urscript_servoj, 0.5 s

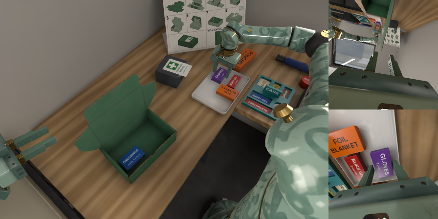R joints 123 78 -118 94 -116 97 -104, 475 -498 33, 0 0 -100, 100 0 0, 54. L joints 101 32 -62 38 -76 119 64, 640 196 281, -11 -96 -24, 99 -11 -1, 30. Torso joints 230. Base. Camera 261 198 724, 36 -44 -82, -80 -60 -2
servoj([2.1424, 1.3540, -2.0669, 1.6335, -2.0227, 1.6868, -1.8232]) # right
rq_move(131) # right
servoj([1.7549, 0.5555, -1.0809, 0.6659, -1.3287, 2.0823, 1.1119]) # left
rq_move(185) # left
set_torso([0.230])
set_base([0.000, 0.000, 0.0000])

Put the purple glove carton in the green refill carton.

servoj([2.1240, 1.3553, -2.0663, 1.6353, -2.0187, 1.6586, -1.8090]) # right
rq_move(154) # right
servoj([1.7554, 0.5541, -1.0815, 0.6633, -1.3292, 2.0835, 1.1103]) # left
set_base([0.000, 0.000, -0.0002])
